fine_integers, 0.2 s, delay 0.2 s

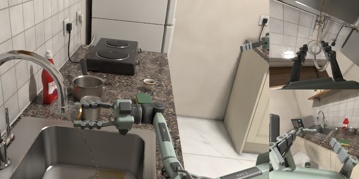R 397 -90 320, 7 100 -7, 92 -9 -39, 116. L 585 571 137, 51 86 1, -76 46 -47, 50. Camera -43 957 579, 65 -63 -43, -66 -75 9
39720,-9030,31959,-14692,-9090,-9353,11599,58519,57142,13741,-10871,11480,4302,5037

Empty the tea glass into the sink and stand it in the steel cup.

39705,-9037,31965,-14689,-9089,-9355,11600,58527,57389,18909,-6907,9769,6389,3782
